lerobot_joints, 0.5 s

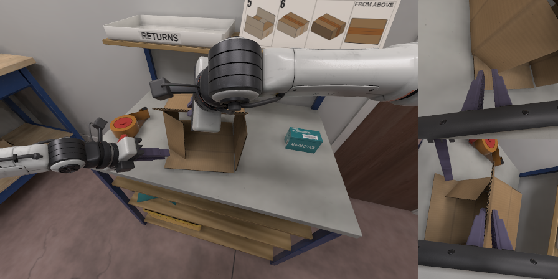R joints 101 18 -88 112 -124 74 4, 512 69 1038, 66 33 -68, 72 -2 69, 13. L joints 92 71 -118 121 56 -19 83, 494 182 858, 55 -53 -64, 1 -76 65, 16. Torso joints 325. Base. Head 3 46. Camera 151 4 1295, 70 4 -72, 5 -100 0
{"right_j1.pos": 100.6, "right_j2.pos": 17.7, "right_j3.pos": -88.3, "right_j4.pos": 112.1, "right_j5.pos": -124.0, "right_j6.pos": 74.4, "right_j7.pos": 4.3, "right_grip.pos": 10, "left_j1.pos": 91.7, "left_j2.pos": 70.5, "left_j3.pos": -117.6, "left_j4.pos": 120.8, "left_j5.pos": 55.8, "left_j6.pos": -19.0, "left_j7.pos": 82.7, "left_grip.pos": 13, "t1.pos": 324.7, "forward.pos": 0.0, "left.pos": 0.0, "turn_left.pos": 0.0, "pan.pos": 2.9, "tilt.pos": 45.7}

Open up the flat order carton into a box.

{"right_j1.pos": 106.0, "right_j2.pos": 21.2, "right_j3.pos": -83.4, "right_j4.pos": 119.2, "right_j5.pos": -115.7, "right_j6.pos": 79.6, "right_j7.pos": 5.9, "right_grip.pos": 59, "left_j1.pos": 92.1, "left_j2.pos": 68.0, "left_j3.pos": -111.7, "left_j4.pos": 103.2, "left_j5.pos": 115.1, "left_j6.pos": -26.2, "left_j7.pos": 49.3, "left_grip.pos": 37, "t1.pos": 325.6, "forward.pos": 0.0, "left.pos": 0.0, "turn_left.pos": 0.0, "pan.pos": 2.9, "tilt.pos": 45.7}
